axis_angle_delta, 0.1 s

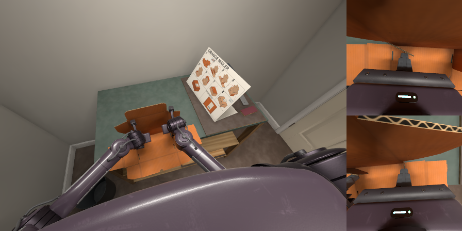R 484 -108 88, 43 1 -90, 1 -100 -1, 0. L 479 69 52, 42 0 -91, -1 -100 0, 0. Base. Head -16 56. Camera 120 -18 782, 54 -15 -83, -27 -96 0

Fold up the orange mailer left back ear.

right position: 0.0 -0.2 -0.8; rotation: -0.36 0.93 -0.07 0.6
left position: 1.5 -0.9 0.0; rotation: 0.04 0.10 0.99 0.8
base: 0.0 0.0 0.0
